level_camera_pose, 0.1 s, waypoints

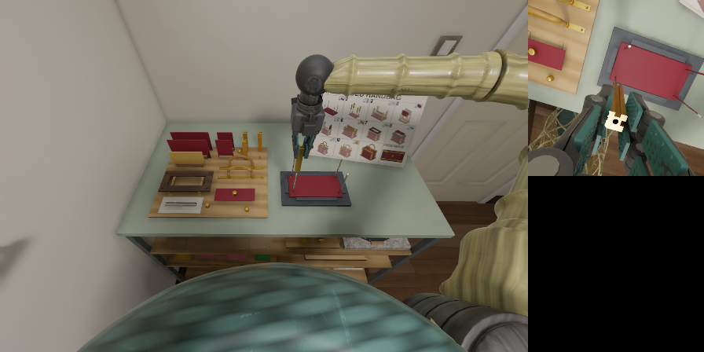R 115 470 489, 0 100 0, 100 0 2, 17. Base. Head -10 51. Camera 730, 0 78 63, 100 0 0
R529617372500600500600500502017 B500500500 E500500

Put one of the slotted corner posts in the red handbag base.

R529619371500600499600500501000 E502500
